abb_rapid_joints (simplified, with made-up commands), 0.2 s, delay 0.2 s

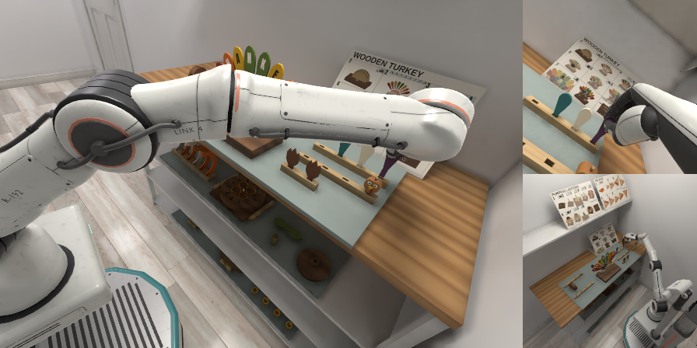R joints 34 46 46 38 61 -84, 854 -314 981, 40 10 -91, 89 21 41, 0, tips 25 74 170, 31 94 179, 6 94 178, -14 57 94, -31 56 85. Torso joints 335. Base. Camera 253 -458 1297, 54 54 -65, 77 -62 12
MoveAbsJ [33.8,46.1,46.0,38.1,60.8,-84.3], v10, fine, tool0;
g_MoveTo 0.0;
Set_thumb [24.6,73.9,169.7];
Set_index [30.5,94.4,178.6];
Set_middle [6.0,93.6,177.9];
Set_ring [-14.0,57.2,94.0];
Set_little [-30.6,55.7,85.0];
Set_torso [334.5];
Set_base [0.0,0.0,0.0];

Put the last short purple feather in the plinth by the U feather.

MoveAbsJ [34.4,35.8,55.7,38.2,64.0,-82.2], v300, fine, tool0;
Set_thumb [25.4,85.8,163.8];
Set_index [30.1,85.1,176.3];
Set_middle [6.0,88.3,176.2];
Set_ring [-14.1,57.3,94.2];
Set_little [-30.4,55.7,85.0];
Set_base [0.1,0.3,0.0];
